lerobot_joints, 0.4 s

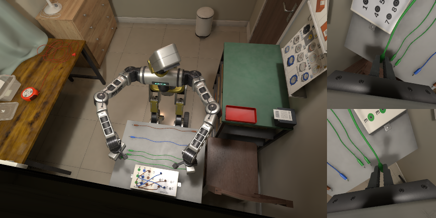R joints 107 25 -113 63 -77 77 -37, 600 -201 122, 16 -5 -99, 94 -31 16, 10. L joints 105 29 -111 59 -78 77 -47, 612 245 117, 16 3 -99, -95 -27 -17, 11. Torso joints 308. Base. Camera 797 219 1265, -44 -15 -88, -16 98 -9
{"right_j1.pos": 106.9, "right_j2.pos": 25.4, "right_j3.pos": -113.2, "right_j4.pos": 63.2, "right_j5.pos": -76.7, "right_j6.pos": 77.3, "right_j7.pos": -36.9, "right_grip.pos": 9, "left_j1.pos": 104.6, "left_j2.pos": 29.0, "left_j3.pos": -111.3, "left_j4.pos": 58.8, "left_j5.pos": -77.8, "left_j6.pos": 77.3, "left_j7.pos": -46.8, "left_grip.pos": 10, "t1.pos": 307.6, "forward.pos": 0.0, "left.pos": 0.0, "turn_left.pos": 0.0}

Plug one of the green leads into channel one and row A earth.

{"right_j1.pos": 105.3, "right_j2.pos": 36.5, "right_j3.pos": -104.9, "right_j4.pos": 71.1, "right_j5.pos": -72.8, "right_j6.pos": 60.5, "right_j7.pos": -27.2, "right_grip.pos": 0, "left_j1.pos": 102.5, "left_j2.pos": 40.2, "left_j3.pos": -101.6, "left_j4.pos": 64.7, "left_j5.pos": -70.0, "left_j6.pos": 63.6, "left_j7.pos": -39.5, "left_grip.pos": 0, "t1.pos": 307.6, "forward.pos": 0.1, "left.pos": 0.0, "turn_left.pos": 0.0}
